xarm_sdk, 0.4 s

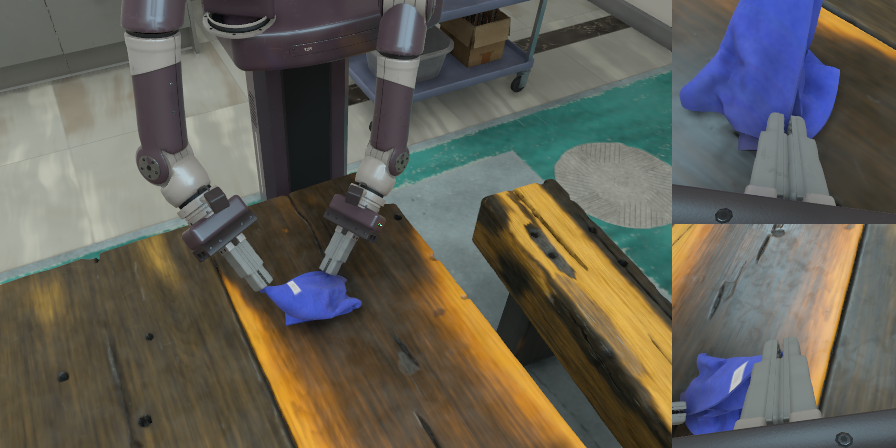R 491 -330 156, 69 33 -65, 43 -90 0, 3. L 412 -178 25, 36 -68 -64, -88 -47 0, 4. Camera 1054 -474 865, -63 30 -72, 43 90 0
right.set_servo_cartesian([490.6, -330.3, 156.1, -179.8, -49.8, 25.3])
right.set_gripper_position(24)
left.set_servo_cartesian([412.1, -178.5, 25.0, -179.8, -50.5, -62.1])
left.set_gripper_position(35)

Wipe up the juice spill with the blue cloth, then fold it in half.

right.set_servo_cartesian([490.8, -330.2, 156.1, -179.8, -49.7, 25.4])
right.set_gripper_position(0)
left.set_servo_cartesian([412.1, -178.0, 26.9, -179.7, -50.5, -62.1])
left.set_gripper_position(0)
